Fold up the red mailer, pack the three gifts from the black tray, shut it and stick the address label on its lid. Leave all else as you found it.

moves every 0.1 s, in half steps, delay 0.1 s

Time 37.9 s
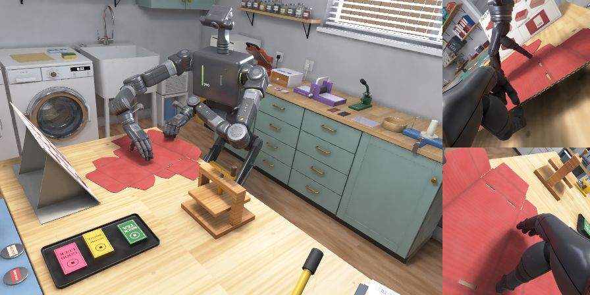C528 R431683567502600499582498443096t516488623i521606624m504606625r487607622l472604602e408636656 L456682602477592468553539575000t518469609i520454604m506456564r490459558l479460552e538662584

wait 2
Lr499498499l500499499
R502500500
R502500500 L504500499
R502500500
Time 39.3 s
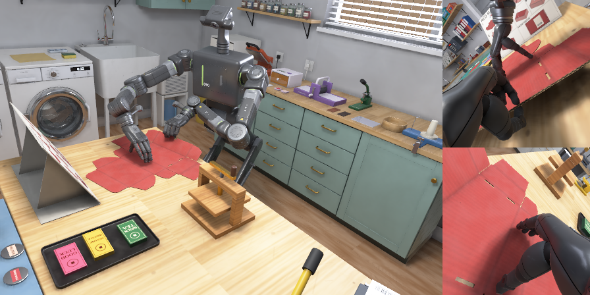C528 R430685566502600498582498443096t515487623i521606624m504606625r487607622l472604602e409636655 L456683603477592468553540575000t518469609i520454604m506455563r490457556l478458550e539662584

R500520498
R502518502
R502520502 L495478495505500497500e488486491
Rm499500501 L486438480512500490500e471468483
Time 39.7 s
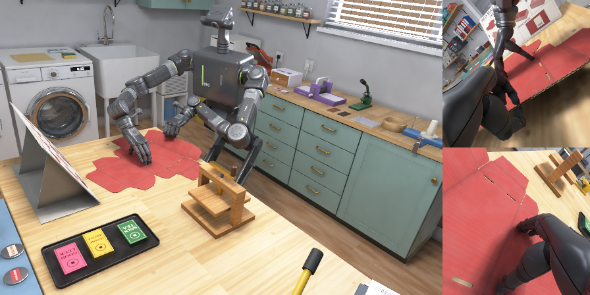C528 R430687565502600497582497443096t515486623i521606624m505606625r487607622l472604602e411638653 L456682603477592468553539575000t518469609i520454604m506455563r490457556l478458550e539662584

Rt500502501 L475406466520500486500e458452478
R500520502504500501500m499501501 L469398456524500483500e453448481
Rt500503501 L462404449525500481500t498494493i502510493e455430474
L456412441525500481500e459404462
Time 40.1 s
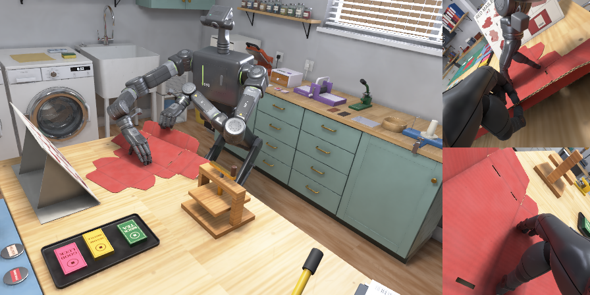C528 R430687565503600497582496443096t515486622i521606624m505606625r487607622l472604602e411638653 L452666596486597480556524579000t517468608i520454606m506455563r490457556l478458550e532655581

R501520504t499504501m498502501 L457426443521500486500i503511491e470396459
L465446453516500491500e483412467
Rt499505502 L486478480e497440477
Rm498502501 L511510515498500502500e510468484
